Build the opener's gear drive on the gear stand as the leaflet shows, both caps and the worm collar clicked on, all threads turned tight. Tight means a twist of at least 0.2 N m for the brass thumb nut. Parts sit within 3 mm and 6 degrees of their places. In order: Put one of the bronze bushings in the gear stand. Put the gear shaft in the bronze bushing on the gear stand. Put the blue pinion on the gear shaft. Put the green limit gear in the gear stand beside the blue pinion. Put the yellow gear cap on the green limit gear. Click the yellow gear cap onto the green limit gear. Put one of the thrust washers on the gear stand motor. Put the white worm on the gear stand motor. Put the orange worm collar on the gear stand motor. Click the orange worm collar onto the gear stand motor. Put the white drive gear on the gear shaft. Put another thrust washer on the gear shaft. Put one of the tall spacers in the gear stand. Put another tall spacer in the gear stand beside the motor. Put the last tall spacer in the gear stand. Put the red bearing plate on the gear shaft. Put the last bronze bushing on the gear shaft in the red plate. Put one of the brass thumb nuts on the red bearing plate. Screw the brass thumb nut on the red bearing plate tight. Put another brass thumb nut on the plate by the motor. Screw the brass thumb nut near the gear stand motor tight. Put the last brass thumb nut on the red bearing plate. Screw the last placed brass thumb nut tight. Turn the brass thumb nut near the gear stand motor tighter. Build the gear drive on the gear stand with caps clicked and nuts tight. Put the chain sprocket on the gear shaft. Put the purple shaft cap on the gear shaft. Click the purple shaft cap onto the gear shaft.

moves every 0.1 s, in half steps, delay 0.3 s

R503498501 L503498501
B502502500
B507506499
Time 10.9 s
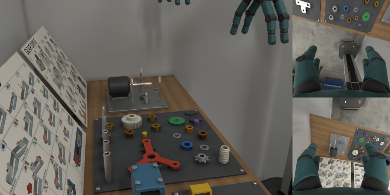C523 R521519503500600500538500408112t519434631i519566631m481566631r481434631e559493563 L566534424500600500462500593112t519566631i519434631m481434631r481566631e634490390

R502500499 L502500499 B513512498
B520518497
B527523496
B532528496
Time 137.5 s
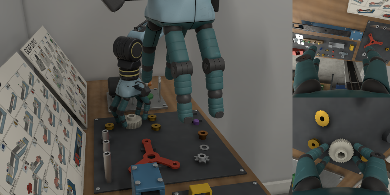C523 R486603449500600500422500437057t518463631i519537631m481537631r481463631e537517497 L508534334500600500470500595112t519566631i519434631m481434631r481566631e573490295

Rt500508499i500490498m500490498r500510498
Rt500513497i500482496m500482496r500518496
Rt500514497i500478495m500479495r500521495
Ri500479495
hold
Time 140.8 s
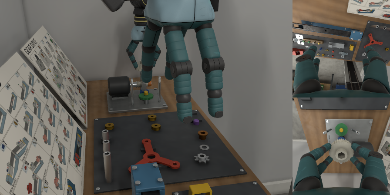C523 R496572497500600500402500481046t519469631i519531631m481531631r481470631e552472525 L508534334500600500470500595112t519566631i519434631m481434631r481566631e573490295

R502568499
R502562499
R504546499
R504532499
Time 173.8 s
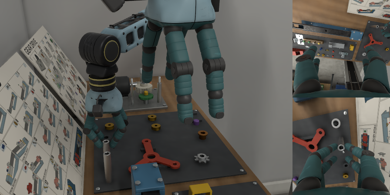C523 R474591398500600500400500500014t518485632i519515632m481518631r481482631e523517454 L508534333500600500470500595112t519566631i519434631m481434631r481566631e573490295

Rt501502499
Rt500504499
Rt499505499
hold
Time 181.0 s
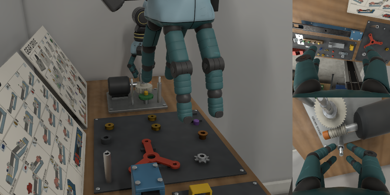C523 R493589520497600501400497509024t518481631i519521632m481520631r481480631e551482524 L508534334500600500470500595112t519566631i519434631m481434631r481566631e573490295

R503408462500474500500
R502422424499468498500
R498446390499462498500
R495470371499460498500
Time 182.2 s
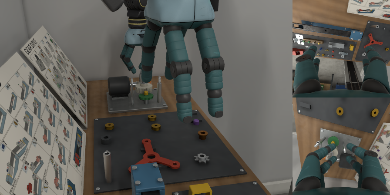C523 R490572474498600499412498452024t518480631i519520631m481520631r481480631e546489521 L508534334500600500470500595112t519566631i519434631m481434631r481566631e573490295

R494510362500450500500
R494510362500450500500e443564408
R494510362500450500500
R492510360500452500500
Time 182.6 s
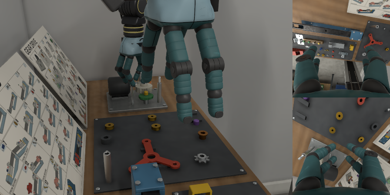C523 R488574451499600499429498430024t518480631i519520631m481520631r481480631e538504509 L508534334500600500470500595112t519566631i519434631m481434631r481566631e573490295

R492510360501452502500
R491510359501452502500
R491512359501454502500
R491512359500456500500
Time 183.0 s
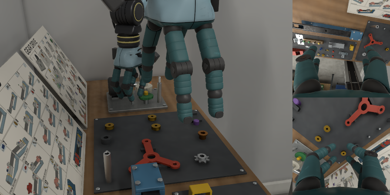C523 R486576428500600499452499412024t518480631i519520631m481520631r481480631e528513492 L508534334500600500470500595112t519566631i519434631m481434631r481566631e573490295

R491512361500458500500
R490512364498460501500
R491512373499464503500
R491512387499470503500
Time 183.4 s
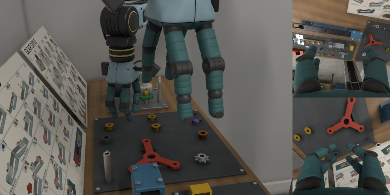C523 R484579404501600500476500403024t518480631i519520631m481520631r481480631e522516470 L508534333500600500470500595112t519566631i519434631m481434631r481566631e573490295

R494514412499476503500
R497518442498484501500
R499516469497490502500
hold
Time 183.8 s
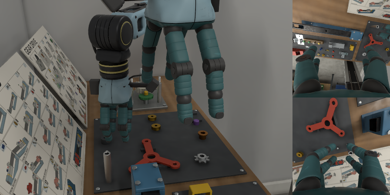C523 R482581384501600501495501400024t518480631i519520631m481520631r481480631e521513449 L508534333500600500470500595112t519566631i519434631m481434631r481566631e573490295

R500504500
hold
hold
hold
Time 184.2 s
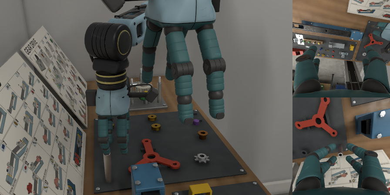C523 R481583380500600500500500400024t518480631i519520631m481520631r481480631e522513444 L508534333500600500470500595112t519566631i519434631m481434631r481566631e573490295

hold
hold
hold
R502500506
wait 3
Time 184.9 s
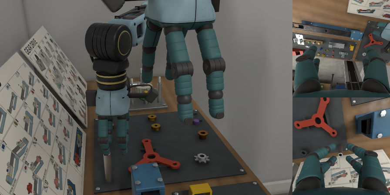C523 R481583380500600500500500400024t518480631i519520631m481520631r481480631e522513444 L508534333500600500470500595112t519566631i519434631m481434631r481566631e573490295

hold
R499510503
R498520504
R498530504
R501532504
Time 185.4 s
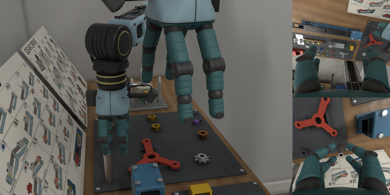C523 R481584380500600500500500400024t518480631i519520631m481520631r481480631e522513444 L508534333500600500470500595112t519566631i519434631m481434631r481566631e573490295

R502528503
R502522503
R502512503
hold
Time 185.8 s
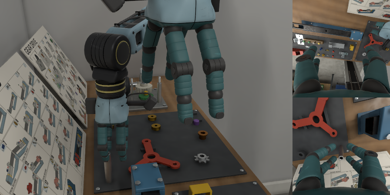C523 R480589381500600500499500400024t518480631i519520631m481520631r481480631e523514442 L508534333500600500470500595112t519566631i519434631m481434631r481566631e573490294

hold
hold
Rt500502500i500498500m500497500r500503501
Rm500497501
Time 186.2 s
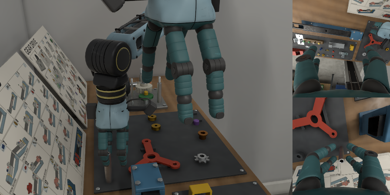C523 R480591381500600500500500400024t518480631i519520631m481520631r481481631e524514441 L508534333500600500470500595112t519566631i519434631m481434631r481566631e573490295

hold
Rm500497501r500503501
Rm500496500r500504500
Rm500495500r500504500
Rm500495499r500505499
Rm500494499r500505499
Rm500494498r500506499
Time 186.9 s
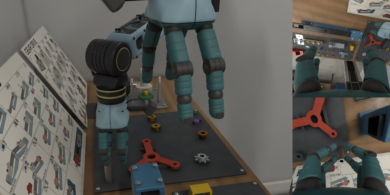C523 R480591381500600500500500400021t518482631i519519631m481515632r481485632e524514441 L508534333500600500470500595112t519566631i519434631m481434631r481566631e573490295

Rr500505499
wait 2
R502478503
R503458508500502500500
R503442529500510500500
R507438560502518499500e477494581
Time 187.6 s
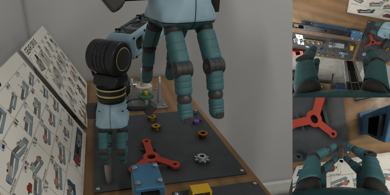C523 R480589381500600500500500400021t518482631i519519631m481514632r481485633e524514441 L508534333500600500470500595112t519566631i519434631m481434631r481566631e573490295

R509438593502528499500
R510442614500536500500
R510446626499542498500
R511450628501544497500
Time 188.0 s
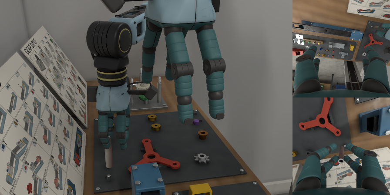C523 R481580388499600500491500400021t518482631i519519631m481514632r481485633e520514454 L508534333500600500470500595112t519566631i519434631m481434631r481566631e573490294

R510454626501546497500
R508458623502548499500
R507464621502548499500
R509466620502548499500
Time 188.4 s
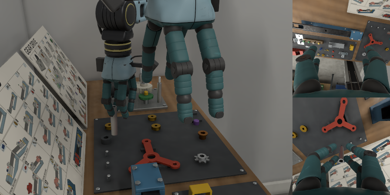C523 R483572409499600499467499406021t518482631i519519631m481514632r481485633e522514475 L508534334500600500470500595112t519566631i519434631m481434631r481566631e573490295

R507470621501548497500
R508472623501548497500
R506476624501548497500
R507480625502548499500
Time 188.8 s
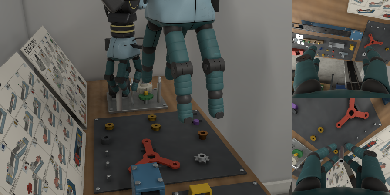C523 R484566428499600499443499418021t518482631i519519631m481514632r481485633e527510493 L508534333500600500470500595112t519566631i519434631m481434631r481566631e573490295

R507484628502548499500
R506486631502546499500
R506488631502544499500
R507488628502540499500
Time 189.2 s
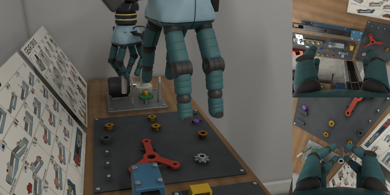C523 R485563449499600500422499437021t518482631i519519631m481514632r481485633e535503508 L508534334500600500470500595112t519566631i519434631m481434631r481566631e573490295

R505492615500534500500
R506496598500528500500
R505504569502520499500
R505510543502512499500
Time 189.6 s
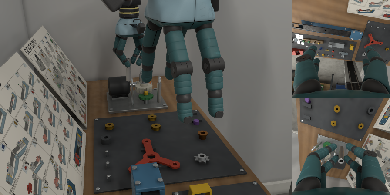C523 R486561471500600500410500457021t518482631i519519631m481514632r481485633e544491519 L508534334500600500470500595112t519566631i519434631m481434631r481566631e573490295

R503510519
R503506508
hold
hold
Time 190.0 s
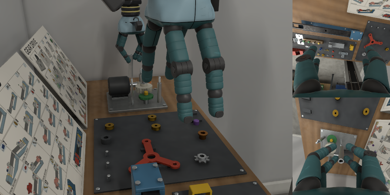C523 R486563480500600500406500466021t518482631i519519631m481514632r481485633e547485522 L508534334500600500470500595112t519566631i519434631m481434631r481566631e573490295

hold
hold
R503498498
R504498495
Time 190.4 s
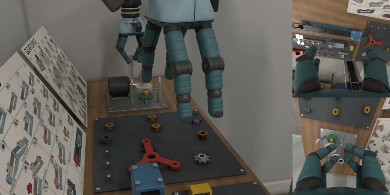C523 R486563480500600500406500466021t518482631i519519631m481514632r481485633e547485522 L508534334500600500470500595112t519566631i519434631m481434631r481566631e573490295

hold
hold
hold
hold
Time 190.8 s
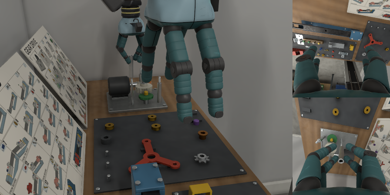C523 R486563480500600500406500466021t518482631i519519631m481514632r481485633e547485522 L508534334500600500470500595112t519566631i519434631m481434631r481566631e573490295

R503504498502502499500
R502512496502502496500
R503520498
R503526498
R504540499
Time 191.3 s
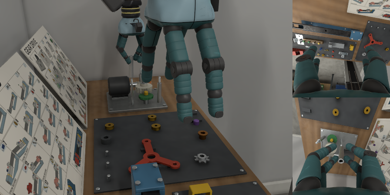C523 R486563480501600501406501466021t518482631i519519631m481514632r481485633e546487521 L508534334500600500470500595112t519566631i519434631m481434631r481566631e573490295

R503554501
R503572501e490534485
R502584499
R503582498
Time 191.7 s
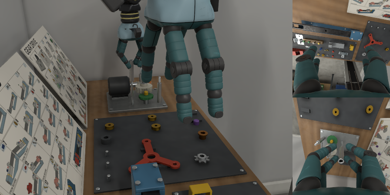C523 R487570480502600501406503467020t518482631i519519631m481514632r481485633e546490520 L508534334500600500470500595112t519566631i519434631m481434631r481566631e573490295

R503572498
R504556499
R504540499
R504522499
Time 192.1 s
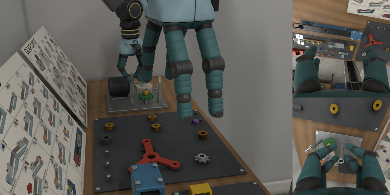C523 R486584480503600501406503467020t518482631i519519631m481514632r481485633e544497517 L508534334500600500470500595112t519566631i519434631m481434631r481566631e573490295

hold
hold
R502500499
hold
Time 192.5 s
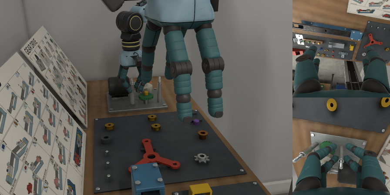C523 R487589480502600501406503467020t518482631i519519631m481514632r481485633e544500516 L508534334500600500470500595112t519566631i519434631m481434631r481566631e573490295

hold
Rm500497499r500502499
Rm500501500r500501500
Rt500498500i500502500m500502500r500498500
Rt500496500i500504500m500504500r500496500
Rt500498500i500501500
Rm500506499r500494499
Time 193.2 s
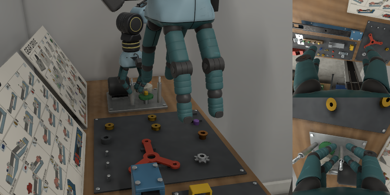C523 R486590480502600501406502467021t518482631i519519631m481515632r481485633e544500516 L508534334500600500470500595112t519566631i519434631m481434631r481566631e573490295

Rm500504499
Rr500498499
R503490493t500490500i500510500m500511499r500489499
R506478484t500488500i500512500m500512500r500489499
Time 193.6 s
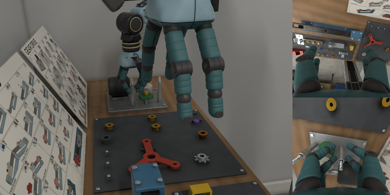C523 R486590480502600501406502467024t518480631i519520631m481520632r481480632e544500516 L508534334500600500470500595112t519566631i519434631m481434631r481566631e573490295

R509476460500502500500m500510500
R516484431500504500500
R520496402500506500500
R524506382501506502500
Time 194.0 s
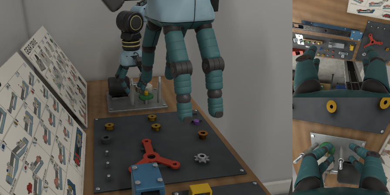C523 R487587476502600501406502467046t518469631i519530631m481531631r481469631e544500516 L508534334500600500470500595112t519566631i519434631m481434631r481566631e573490295

R526512371499508503500
R527516368499508503500
R527516366498510501500
R529516367498510501500
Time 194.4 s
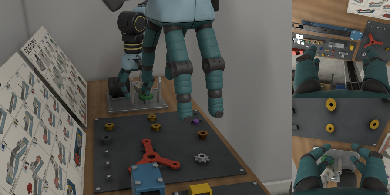C523 R490588457501600501404502471048t518468631i519532631m481532631r481468631e541507510 L508534334500600500470500595112t519566631i519434631m481434631r481566631e573490295

R527514366498510501500
R529514367499508503500
R527516368499508503500e479542405
R528516370499508503500
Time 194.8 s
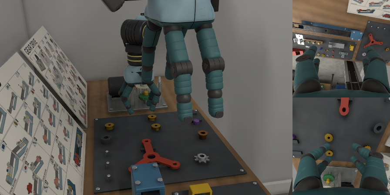C523 R494591437501600501403502476048t518468631i519532631m481532631r481468631e537518497 L508534334500600500470500595112t519566631i519434631m481434631r481566631e573490295

R525516379498508501500
R523516395498506501500
R518516420498504501500
R513518448
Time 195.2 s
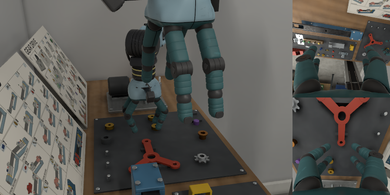C523 R498594415501600501402501481048t518468631i519532631m481532631r481468631e534524481 L508534333500600500470500595112t519566631i519434631m481434631r481566631e573490295

R507516471
hold
hold
R503500501
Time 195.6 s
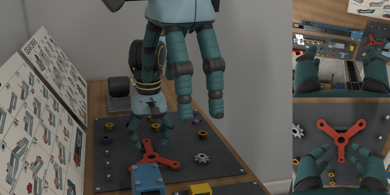C523 R500597404501600501402501483048t518468631i519532631m481532631r481468631e533527471 L508534333500600500470500595112t519566631i519434631m481434631r481566631e573490295

R503500501498502501500
hold
hold
R501510502
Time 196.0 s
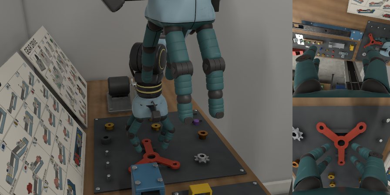C523 R500598403500600500402500483048t518468631i519532631m481532631r481468631e533527471 L508534333500600500470500595112t519566631i519434631m481434631r481566631e573490295

R501520504
R501528504
R502530503
R501526502
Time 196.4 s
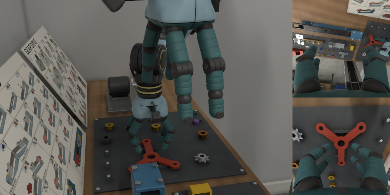C523 R500599403500600500401500483048t518468631i519532631m481532631r481468631e534528470 L508534333500600500470500595112t519566631i519434631m481434631r481566631e573490295

R503520501
R503512501
hold
hold
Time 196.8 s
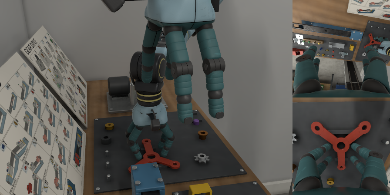C523 R500604404500600500401500483048t518468631i519532631m481532631r481468631e535529469 L508534333500600500470500595112t519566631i519434631m481434631r481566631e573490295

hold
hold
hold
R499500503
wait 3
R502498503t500506500i500494500m500494500r500506500
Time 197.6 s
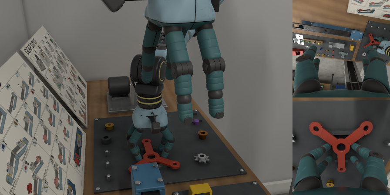C523 R500605404500600500401500483048t518468631i519532631m481532631r481468631e535529469 L508534333500600500470500595112t519566631i519434631m481434631r481566631e573490295

Rt500512500i500488500m500488500r500512500
Rt500512500i500488500m500487500r500512500
Rt501500500m500487500r500512500
Rt500503499i500497499m500497499r500503500
Rt500507498i500491497m500497498r500503499
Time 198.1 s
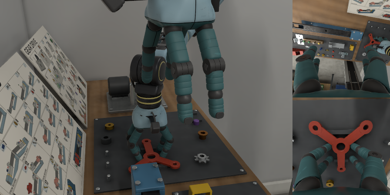C523 R500605404500600500401500483038t518473632i519527631m481525632r481474631e535529469 L508534333500600500470500595112t519566631i519434631m481434631r481566631e573490295

R501500502t500512497i500487496m500495498r500504498
R501500502500502500500t500510497i500488496m500497498r500503498
Ri500487497
Rt500508498
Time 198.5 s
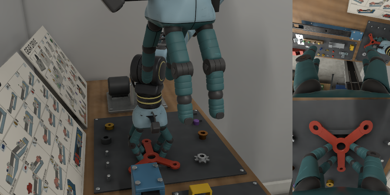C523 R500605404500600500401500483037t518473631i519527631m481518630r481481631e535529469 L508534333500600500470500595112t519566631i519434631m481434631r481566631e573490295

hold
Rt500509498i500486496
Rm500498500
Ri500485496
Ri500486497
R501494502r500501500
R501486502t500510498i500486496m500497499r500502500
R501476509i500484496
R500464522
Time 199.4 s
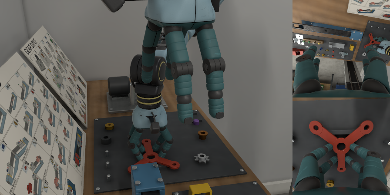C523 R500605404500600500401500484037t519474631i519527631m481517630r481483629e535529469 L508534333500600500470500595112t519566631i519434631m481434631r481566631e573490295

R500456543
R499448570
R496442594t500511497m500496499r500503499e498468590
R496438612
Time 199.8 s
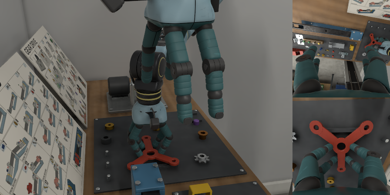C523 R499601406500600500401500484037t519474631i519527631m481517630r481483630e535528473 L508534333500600500470500595112t519566631i519434631m481434631r481566631e573490295

R494438623
R494438627i500484495m500497499
R494440630
R494444630
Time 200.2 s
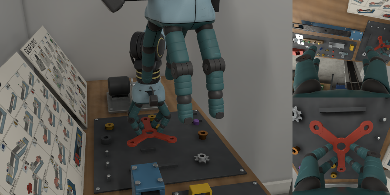C523 R499591421499600500401499484037t519474631i519527631m481517630r481483630e536522490 L508534333500600500470500595112t519566631i519434631m481434631r481566631e573490295

R493448633502498499500
R494450634
R493454635
R494458637
